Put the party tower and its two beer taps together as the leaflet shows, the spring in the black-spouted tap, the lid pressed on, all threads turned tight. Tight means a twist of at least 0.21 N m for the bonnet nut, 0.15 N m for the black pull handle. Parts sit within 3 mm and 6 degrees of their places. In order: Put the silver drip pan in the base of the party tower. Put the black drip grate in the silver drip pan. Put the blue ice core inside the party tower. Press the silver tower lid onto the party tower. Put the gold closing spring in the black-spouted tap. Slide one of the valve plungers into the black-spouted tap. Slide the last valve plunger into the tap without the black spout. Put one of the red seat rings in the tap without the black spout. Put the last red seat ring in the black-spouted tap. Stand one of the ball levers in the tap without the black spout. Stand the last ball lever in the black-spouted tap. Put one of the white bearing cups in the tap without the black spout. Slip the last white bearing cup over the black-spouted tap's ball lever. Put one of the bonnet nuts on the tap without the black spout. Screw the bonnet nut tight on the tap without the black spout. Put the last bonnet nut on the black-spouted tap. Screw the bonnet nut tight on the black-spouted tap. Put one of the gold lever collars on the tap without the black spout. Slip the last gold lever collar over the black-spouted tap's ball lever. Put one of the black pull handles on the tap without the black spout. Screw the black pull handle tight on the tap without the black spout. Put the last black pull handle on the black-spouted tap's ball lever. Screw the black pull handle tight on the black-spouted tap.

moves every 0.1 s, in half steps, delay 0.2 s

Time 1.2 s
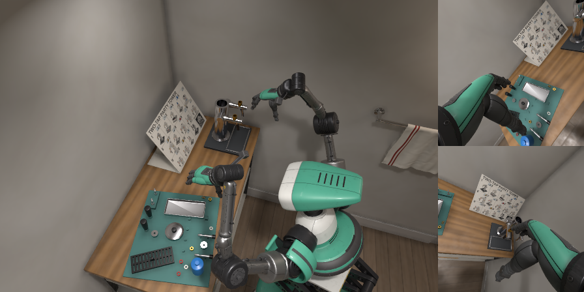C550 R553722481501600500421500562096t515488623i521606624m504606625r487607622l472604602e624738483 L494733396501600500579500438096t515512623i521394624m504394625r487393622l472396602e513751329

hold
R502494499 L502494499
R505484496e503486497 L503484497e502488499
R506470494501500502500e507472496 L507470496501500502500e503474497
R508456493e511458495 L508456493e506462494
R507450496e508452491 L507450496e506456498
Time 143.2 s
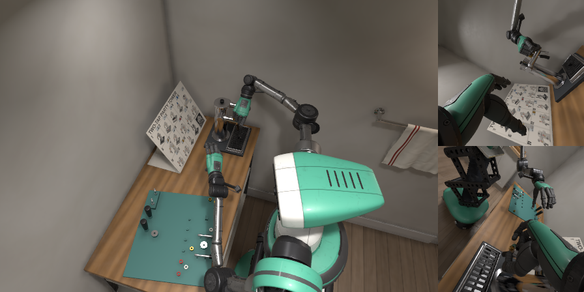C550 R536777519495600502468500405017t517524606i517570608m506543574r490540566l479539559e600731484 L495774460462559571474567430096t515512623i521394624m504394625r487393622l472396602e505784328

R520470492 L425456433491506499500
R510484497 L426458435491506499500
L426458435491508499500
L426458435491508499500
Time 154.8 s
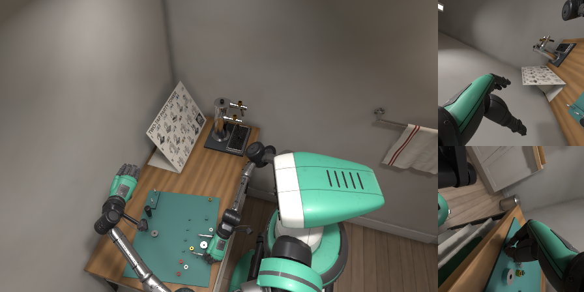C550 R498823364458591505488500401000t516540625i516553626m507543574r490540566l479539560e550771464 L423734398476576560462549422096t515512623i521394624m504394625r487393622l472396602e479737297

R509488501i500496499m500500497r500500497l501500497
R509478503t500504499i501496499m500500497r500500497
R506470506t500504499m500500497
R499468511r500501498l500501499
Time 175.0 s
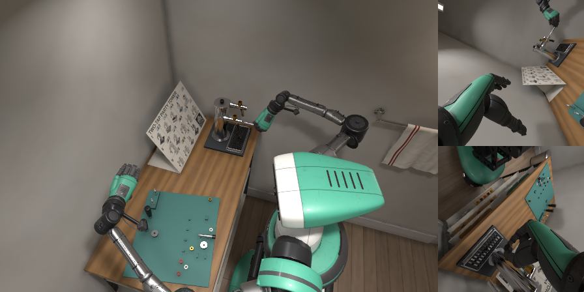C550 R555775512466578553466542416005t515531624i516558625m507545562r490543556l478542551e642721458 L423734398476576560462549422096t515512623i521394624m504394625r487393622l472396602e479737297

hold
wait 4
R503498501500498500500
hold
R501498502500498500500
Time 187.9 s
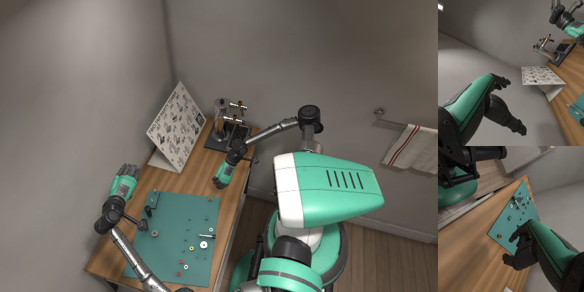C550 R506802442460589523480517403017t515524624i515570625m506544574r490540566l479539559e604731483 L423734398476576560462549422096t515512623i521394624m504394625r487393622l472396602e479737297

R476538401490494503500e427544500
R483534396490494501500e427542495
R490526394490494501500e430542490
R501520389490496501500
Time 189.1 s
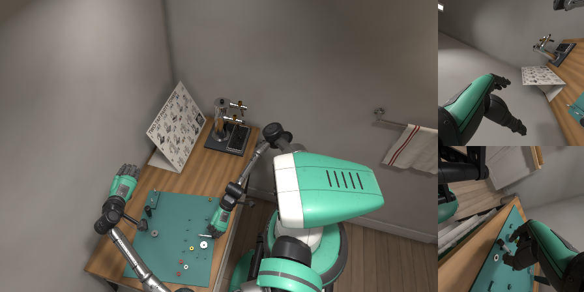C550 R502814390458590506488501401017t515524624i515570625m506544574r490540566l479539559e570756480 L423734398476576560462549422096t515512623i521394624m504394625r487393622l472396602e479737297

R500500500
hold
hold
hold
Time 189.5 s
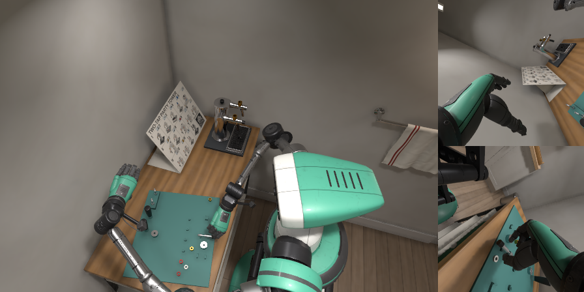C550 R502814390458591505488500401017t515524624i515570625m506544574r490540566l479539559e569756480 L423734398476576560462549422096t515512623i521394624m504394625r487393622l472396602e479737297

hold
hold
hold
hold
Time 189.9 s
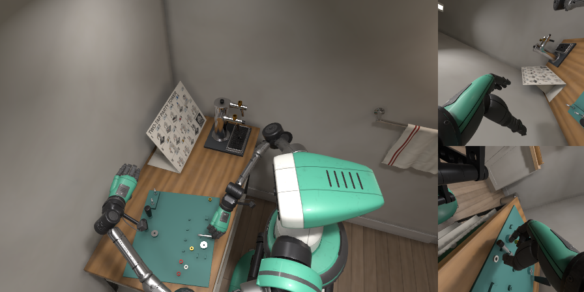C550 R502814390458591505488500401017t515524624i515570625m506544574r490540566l479539559e569756480 L423734398476576560462549422096t515512623i521394624m504394625r487393622l472396602e479737297

hold
hold
hold
hold
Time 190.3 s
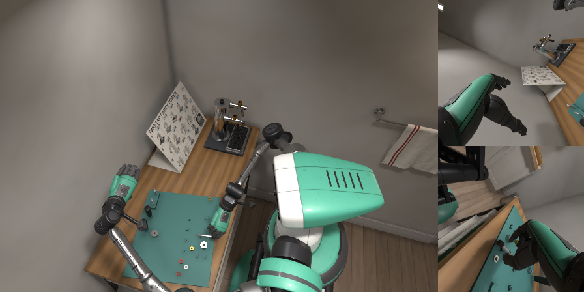C550 R502814390458591505488500401017t515524624i515570625m506544574r490540566l479539559e569756480 L423734398476576560462549422096t515512623i521394624m504394625r487393622l472396602e479737297

hold
hold
hold
hold
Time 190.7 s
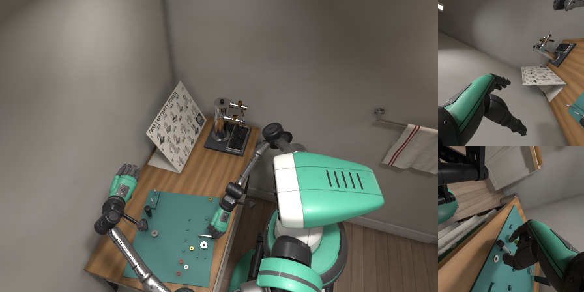C550 R502814390458591505488500401017t515524624i515570625m506544574r490540566l479539559e569756480 L423734398476576560462549422096t515512623i521394624m504394625r487393622l472396602e479737297

hold
hold
hold
hold
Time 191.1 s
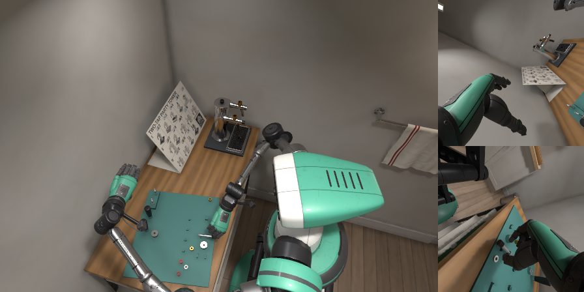C550 R502814390458591505488500401017t515524624i515570625m506544574r490540566l479539559e569756480 L423734398476576560462549422096t515512623i521394624m504394625r487393622l472396602e479737297

hold
hold
hold
hold
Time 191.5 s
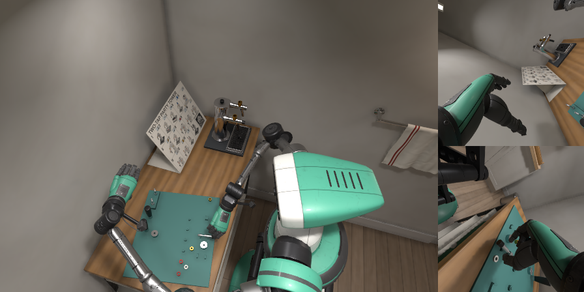C550 R502814390458591505488500401017t515524624i515570625m506544574r490540566l479539559e569756480 L423734398476576560462549422096t515512623i521394624m504394625r487393622l472396602e479737297

hold
R499510490
R499522484500498500500
R499528484
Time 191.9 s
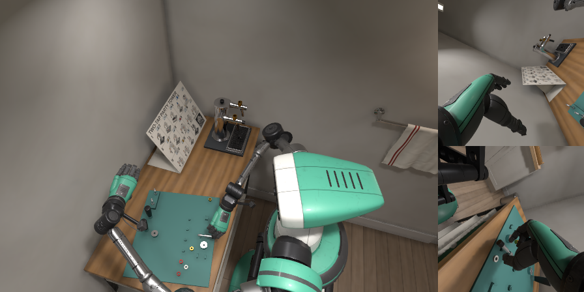C550 R502814390458591505488500401017t515524624i515570625m506544574r490540566l479539559e569756480 L423734398476576560462549422096t515512623i521394624m504394625r487393622l472396602e479737297

R500528492
R503526495
R502524499
R500514500
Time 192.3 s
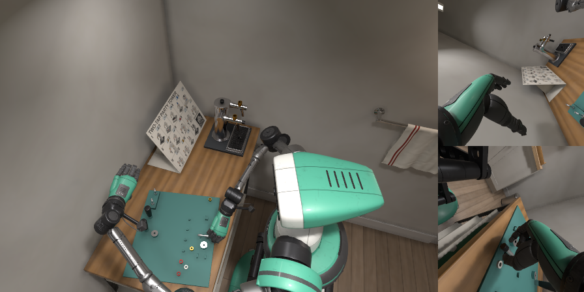C550 R501819387458591505489500401017t515524624i515570625m506544574r490540566l479539559e567759478 L423734398476576560462549422096t515512623i521394624m504394625r487393622l472396602e479737297

hold
hold
hold
hold
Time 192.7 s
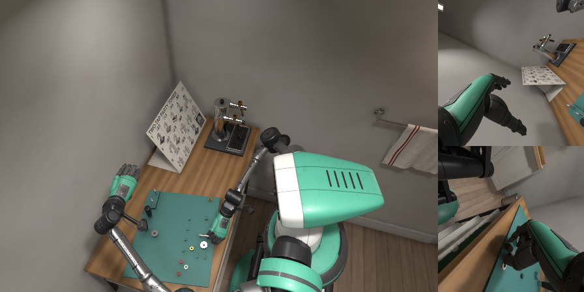C550 R501822387458591505489500401017t515524624i515570625m506544574r490540566l479539559e568761477 L423734398476576560462549422096t515512623i521394624m504394625r487393622l472396602e479737297

Rt500504500i500495500
hold
Rt500504500i500495500
Rt500504500i500495500
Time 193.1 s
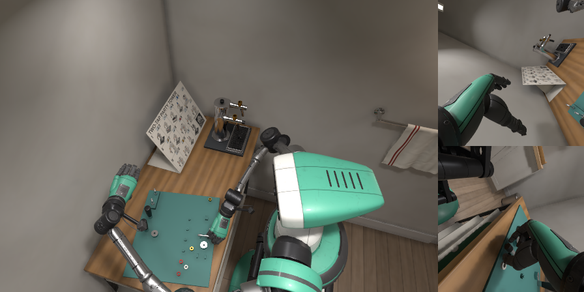C550 R501822387458591505489500401015t515526624i515568625m506544574r490540566l479539559e568761477 L423734398476576560462549422096t515512623i521394624m504394625r487393622l472396602e479737297

Rt500504500i500495500
Rt500504500i500495500
Rt500504500i501495500
Rt500501499i500497499
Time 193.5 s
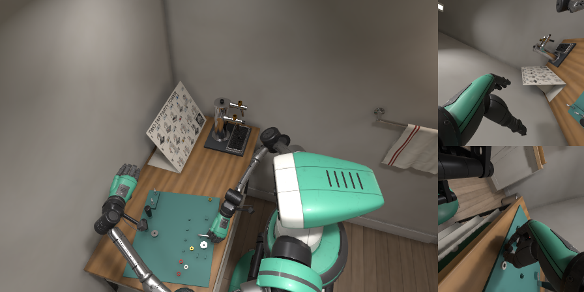C550 R501822387458591505489500401008t515530624i515562626m506544574r490540566l479539559e568761477 L423734398476576560462549422096t515512623i521394624m504394625r487393622l472396602e479737297

Rt501507498i502492497m500500498r500500499l500500499
Rt501513496i502487495m500500497r500500497l500500497
R502492499t502516495i503486495m500500497
R502480499m500500497r500500497
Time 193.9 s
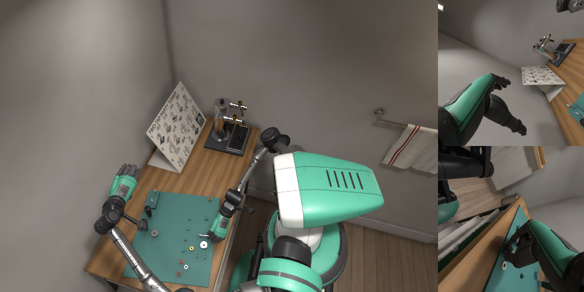C550 R501822387458591505489500401006t515531624i516560625m506544574r490540566l479539559e568761477 L423734398476576560462549422096t515512623i521394624m504394625r487393622l472396602e479737297

R500470500i502486495m500500497r500500497l501501498
R500470500m500500497l501501498
R500478500m500500497r500500497l501501498
Rm500500497r500500497l500500498
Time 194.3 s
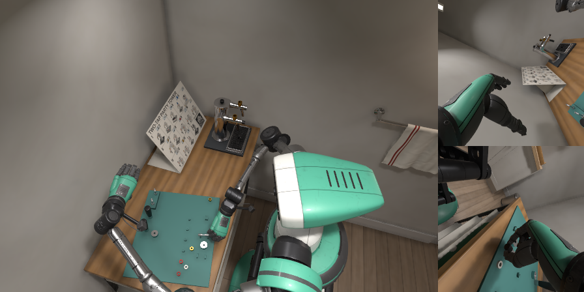C550 R502818387458591505489500401004t515532624i517559625m506544569r490540561l479540555e568760478 L423734398476576560462549422096t515512623i521394624m504394625r487393622l472396602e479737297

hold
Rm500500497r499501498l500500498
hold
hold
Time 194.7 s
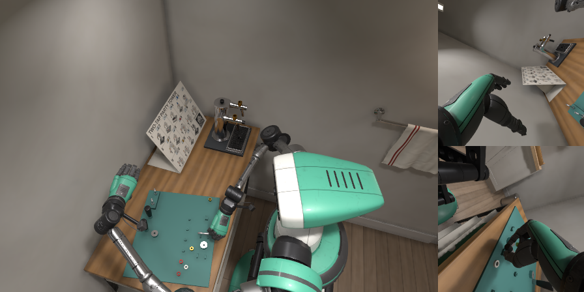C550 R501816387458591505489500401004t515532624i516559625m506544566r491540559l479540553e567759478 L423734398476576560462549422096t515512623i521394624m504394625r487393622l472396602e479737297

Rm500501498r500501499l500501499
hold
hold
Rr500501499
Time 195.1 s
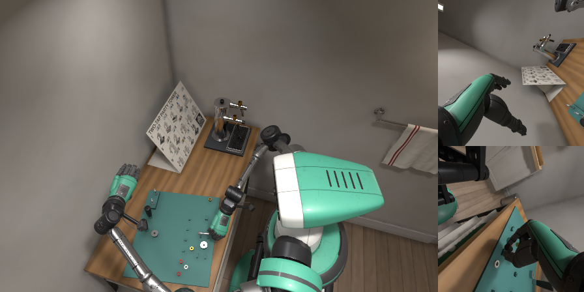C550 R501816387458591505489500401005t515532624i516559625m506545564r490541557l479541552e567759478 L423734398476576560462549422096t515512623i521394624m504394625r487393622l472396602e479737297

hold
hold
hold
hold
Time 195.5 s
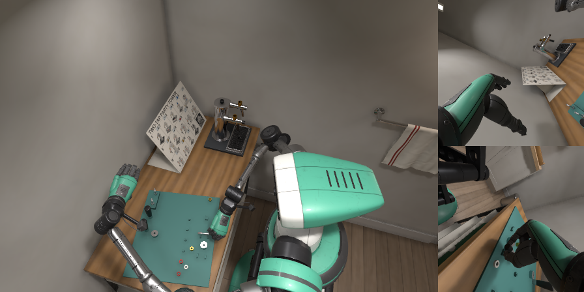C550 R502817387458591505489500401005t515532624i516559625m506545563r490542556l478542551e567759478 L423734398476576560462549422096t515512623i521394624m504394625r487393622l472396602e479737297

hold
hold
hold
hold
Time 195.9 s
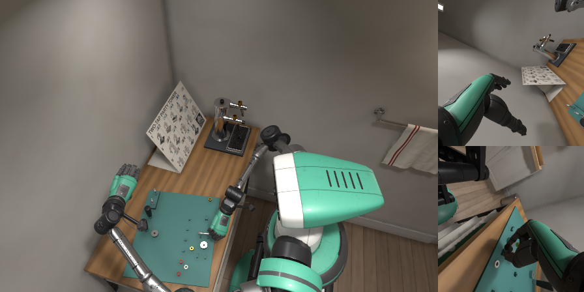C550 R502817387458591505489500401005t515532624i516559625m506545563r490542556l478542551e567759478 L423734398476576560462549422096t515512623i521394624m504394625r487393622l472396602e479737297

hold
hold
hold
hold
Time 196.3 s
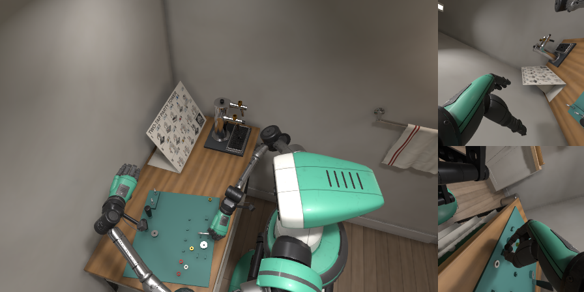C550 R502817387458591505489500401005t515532624i516559625m506545563r490542556l478542551e567759478 L423734398476576560462549422096t515512623i521394624m504394625r487393622l472396602e479737297

hold
hold
hold
hold
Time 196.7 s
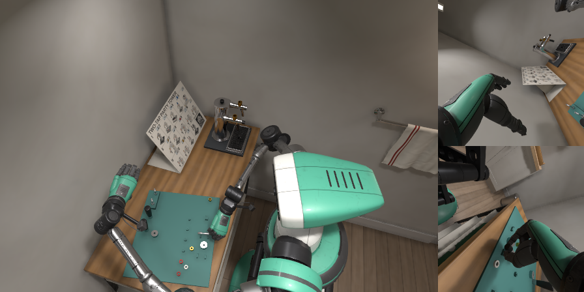C550 R502817387458591505489500401005t515532624i516559625m506545563r490542556l478542551e567759478 L423734398476576560462549422096t515512623i521394624m504394625r487393622l472396602e479737297

hold
hold
hold
hold
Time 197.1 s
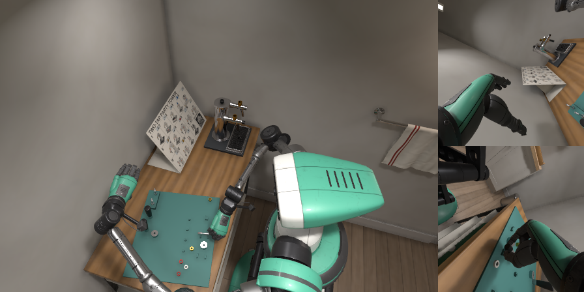C550 R502817387458591505489500401005t515532624i516559625m506545563r490542556l478542551e567759478 L423734398476576560462549422096t515512623i521394624m504394625r487393622l472396602e479737297

hold
hold
hold
hold
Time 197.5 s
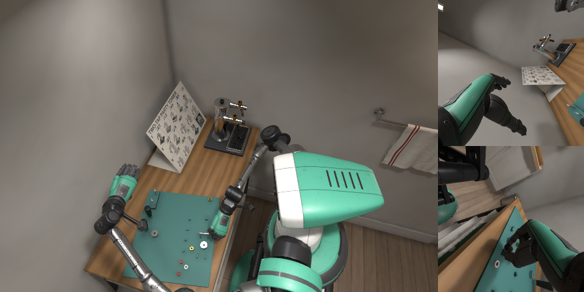C550 R502817387458591505489500401005t515532624i516559625m506545563r490542556l478542551e567759478 L423734398476576560462549422096t515512623i521394624m504394625r487393622l472396602e479737297

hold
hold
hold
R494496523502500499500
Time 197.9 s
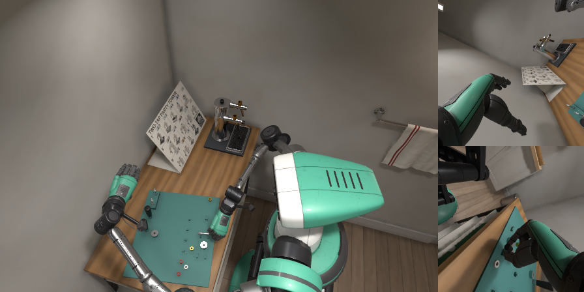C550 R502817387458591505489500401005t515532624i516559625m506545563r490542556l478542551e567759478 L423734398476576560462549422096t515512623i521394624m504394625r487393622l472396602e479737297

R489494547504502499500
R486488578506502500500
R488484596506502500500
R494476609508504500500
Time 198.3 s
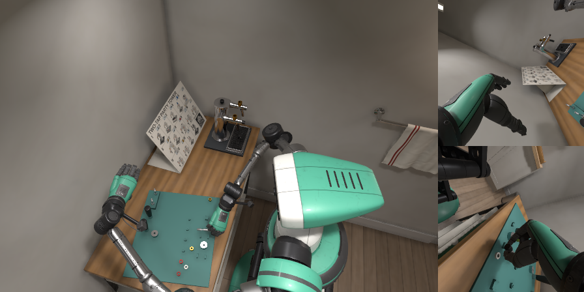C550 R500816393458591507488502401005t515532624i516559625m506545563r490542556l478542551e569756480 L423734398476576560462549422096t515512623i521394624m504394625r487393622l472396602e479737297

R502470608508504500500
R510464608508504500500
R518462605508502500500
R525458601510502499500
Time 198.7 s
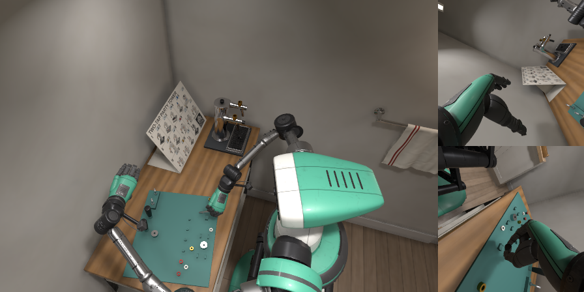C550 R499812412458590512486506401005t515532624i516559625m506545563r490542556l478542551e581746484 L423734398476576560462549422096t515512623i521394624m504394625r487393622l472396602e479737297

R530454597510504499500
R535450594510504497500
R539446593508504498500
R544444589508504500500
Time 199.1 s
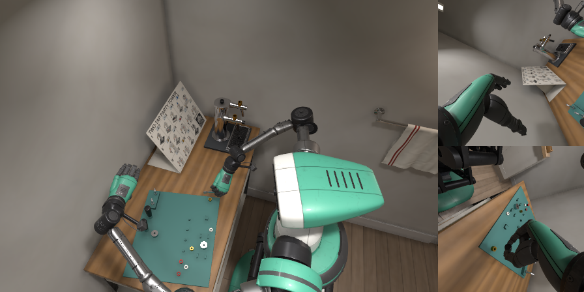C550 R505802436459589519484513402005t515532624i516559625m506545563r490542556l478542551e597735485 L423734398476576560462549422096t515512623i521394624m504394625r487393622l472396602e479737297

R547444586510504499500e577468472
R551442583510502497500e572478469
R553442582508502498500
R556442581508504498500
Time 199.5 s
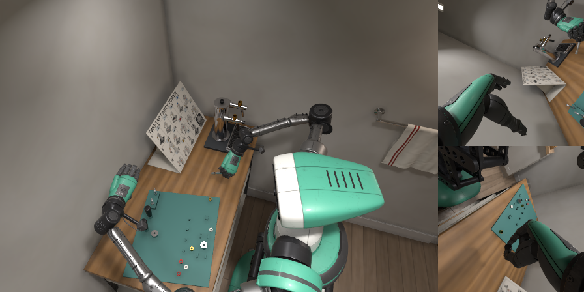C550 R514790454460588525482519404005t515532624i516559625m506545563r490542556l478542551e614727480 L423734398476576560462549422096t515512623i521394624m504394625r487393622l472396602e479737297

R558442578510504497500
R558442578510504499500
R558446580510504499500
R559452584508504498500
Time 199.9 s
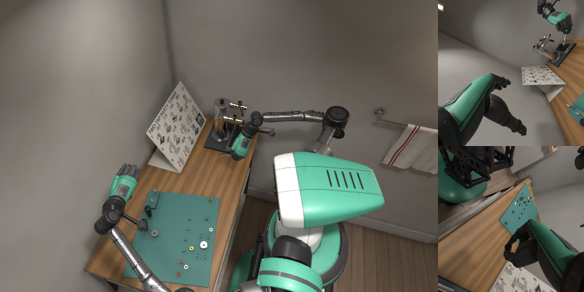C550 R526778471461587531480525405005t515532624i516559625m506545563r490542556l478542551e627723472 L423734398476576560462549422096t515512623i521394624m504394625r487393622l472396602e479737297

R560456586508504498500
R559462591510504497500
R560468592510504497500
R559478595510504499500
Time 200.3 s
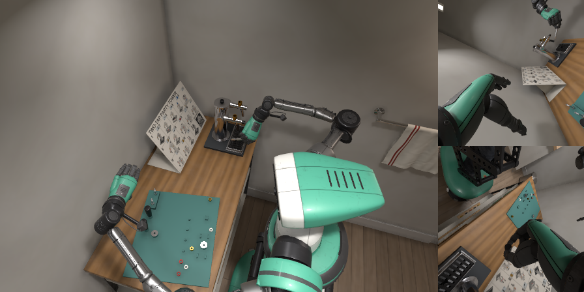C550 R538768488462585537478530407005t515532624i516559625m506545563r490542556l478542551e635721465 L423734398476576560462549422096t515512623i521394624m504394625r487393622l472396602e479737297

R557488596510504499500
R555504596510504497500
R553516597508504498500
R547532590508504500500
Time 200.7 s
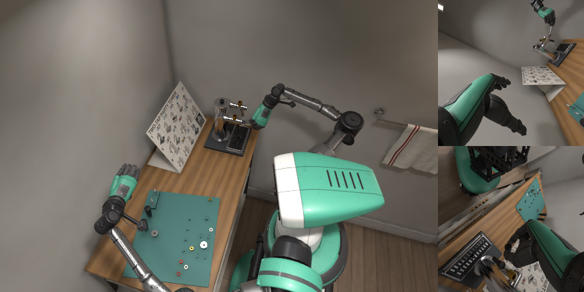C550 R550764508464583543476536410005t515532624i516559625m506545563r490542556l478542551e638721463 L423734398476576560462549422096t515512623i521394624m504394625r487393622l472396602e479737297

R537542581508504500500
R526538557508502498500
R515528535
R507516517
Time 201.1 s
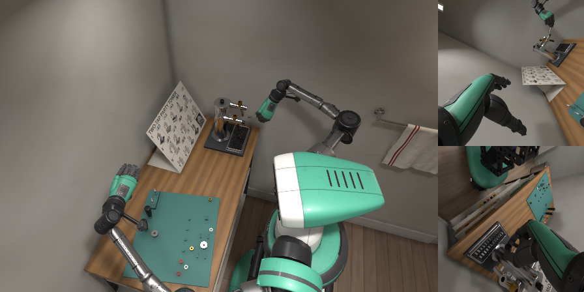C550 R559771526465581547474540412005t515532624i516559625m506545563r490542556l478542551e636722465 L423734398476576560462549422096t515512623i521394624m504394625r487393622l472396602e479737297

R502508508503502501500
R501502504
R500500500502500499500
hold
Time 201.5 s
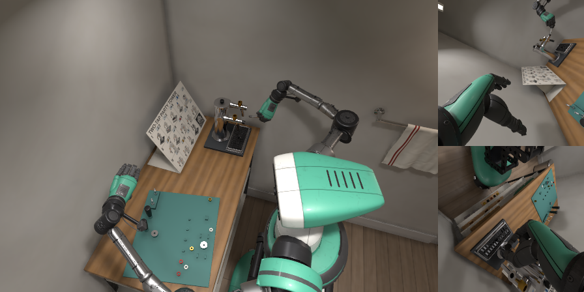C550 R561774529465580549473542413005t515532624i516559625m506545563r490542556l478542551e635722466 L423734398476576560462549422096t515512623i521394624m504394625r487393622l472396602e479737297

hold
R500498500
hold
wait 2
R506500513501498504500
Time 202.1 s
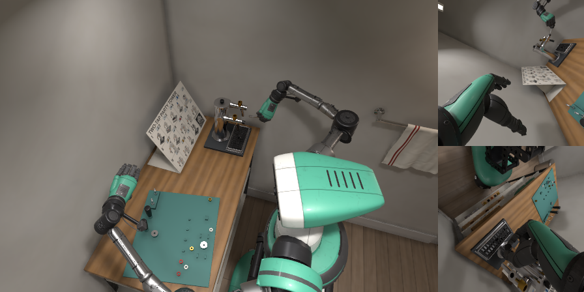C550 R561774529466580550474543413005t515532624i516559625m506545563r490542556l478542551e635722466 L423734398476576560462549422096t515512623i521394624m504394625r487393622l472396602e479737297

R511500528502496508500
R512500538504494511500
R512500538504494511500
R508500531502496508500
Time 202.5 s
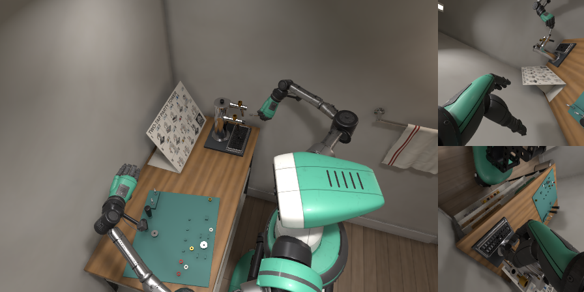C550 R562774533462578550474543413005t515532624i516559625m506545563r490542556l478542551e634723466 L423734398476576560462549422096t515512623i521394624m504394625r487393622l472396602e479737297

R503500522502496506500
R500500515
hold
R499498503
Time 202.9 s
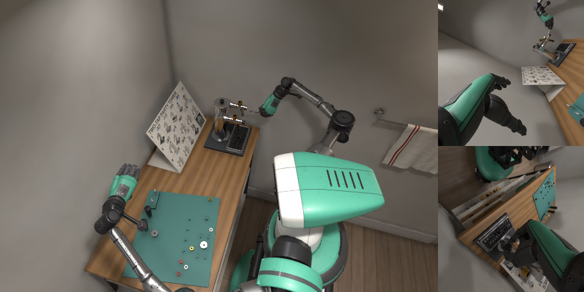C550 R563775539456575549475542413005t515532624i516559625m506545563r490542556l478542551e632725468 L423734398476576560462549422096t515512623i521394624m504394625r487393622l472396602e479737297

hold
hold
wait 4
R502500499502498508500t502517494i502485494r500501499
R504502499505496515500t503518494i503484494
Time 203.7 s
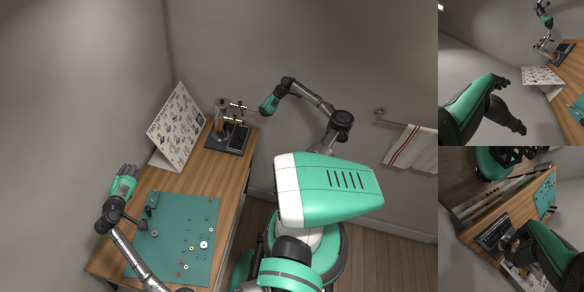C550 R563774540456575549475542413005t515532624i516559625m506545563r490542556l478542551e632725469 L423734398476576560462549422096t515512623i521394624m504394625r487393622l472396602e479737297

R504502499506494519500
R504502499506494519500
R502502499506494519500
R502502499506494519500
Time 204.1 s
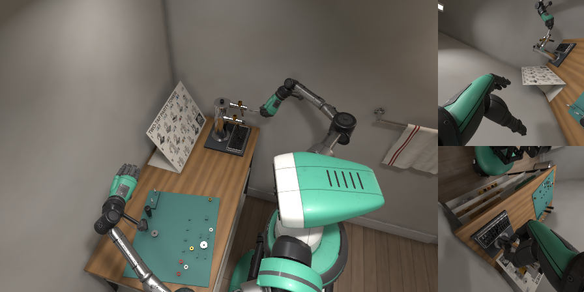C550 R563775540449570550473543414004t516533624i516559625m506545563r490543556l478542551e634727467 L423734398476576560462549422096t515512623i521394624m504394625r487393622l472396602e479737297

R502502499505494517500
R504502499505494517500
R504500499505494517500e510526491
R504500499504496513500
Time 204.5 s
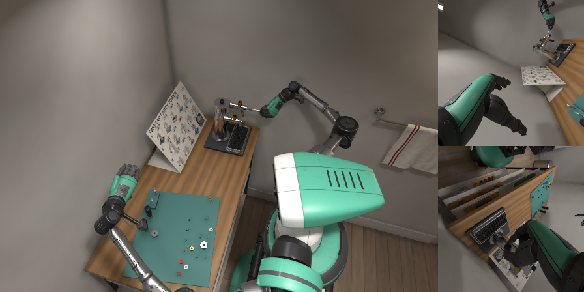C550 R563775540438560551471542414004t516533624i517559625m506545563r490543556l478542551e637730465 L423734398476576560462549422096t515512623i521394624m504394625r487393622l472396602e479737297

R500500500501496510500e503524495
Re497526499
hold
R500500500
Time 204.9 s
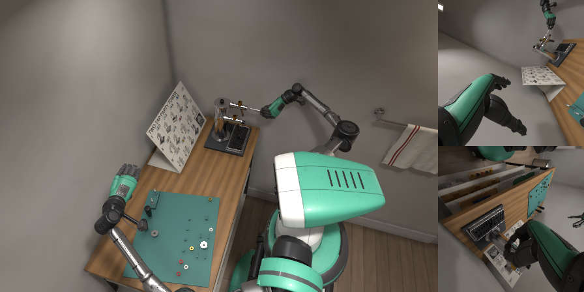C550 R563775540431552550470542414004t516533624i517559625m506545563r490543556l478542551e638735463 L423734398476576560462549422096t515512623i521394624m504394625r487393622l472396602e479736297

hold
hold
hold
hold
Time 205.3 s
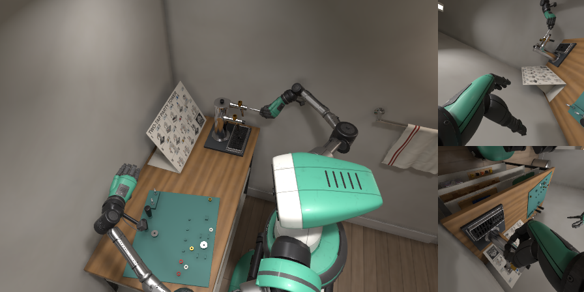C550 R563775540430552549470541414004t516533624i517559625m506545563r490543556l478542551e638737463 L423734398476576560462549422096t515512623i521394624m504394625r487393622l472396602e479737297

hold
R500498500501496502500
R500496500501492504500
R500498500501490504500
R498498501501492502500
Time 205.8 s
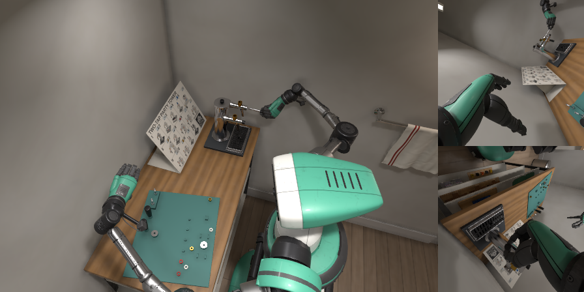C550 R563775540430552549470541414004t516533624i517559625m506545563r490543556l478542551e638737463 L423734398476576560462549422096t515512623i521394624m504394625r487393622l472396602e479737297

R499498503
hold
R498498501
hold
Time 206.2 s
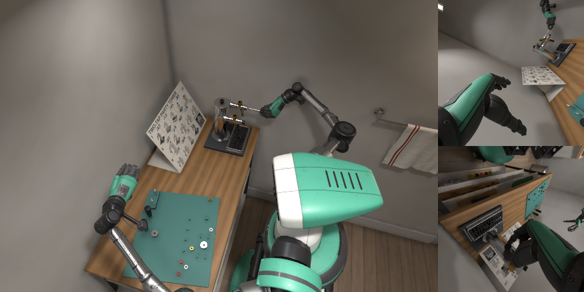C550 R563775540426550545474541413004t516533624i517559625m506545563r490543556l478542551e636737465 L423734398476576560462549422096t515512623i521394624m504394625r487393622l472396602e479737297

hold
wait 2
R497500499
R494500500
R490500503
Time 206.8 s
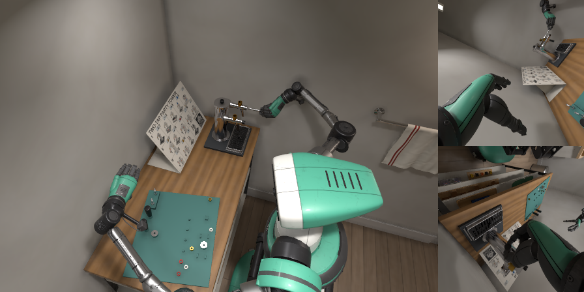C550 R562774540426550545474541413004t516533624i517559625m506545563r490543556l478542551e636737465 L423734398476576560462549422096t515512623i521394624m504394625r487393622l472396602e479737297

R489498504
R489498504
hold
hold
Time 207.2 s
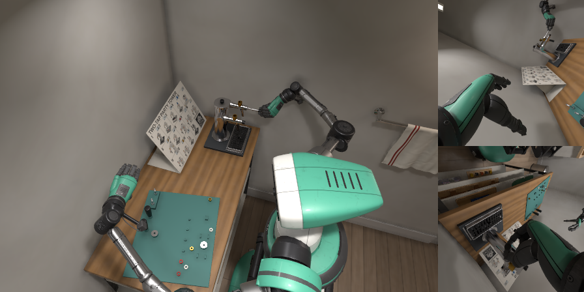C550 R561775540426550545474541413004t516533624i517559625m506545563r490543556l478542551e635737466 L423734398476576560462549422096t515512623i521394624m504394625r487393622l472396602e479737297

hold
R487500504
R473500508
R463498509
R463498509
